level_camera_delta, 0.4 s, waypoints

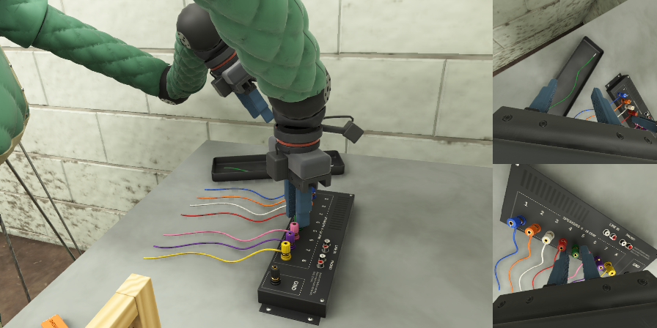R 60 374 553, -1 100 -1, 39 0 -92, 22. L 13 294 811, 51 86 3, 36 -19 -91, 60. Camera 1225, -3 45 89, 100 6 0

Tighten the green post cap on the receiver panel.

R500482500500500499498 L500500500
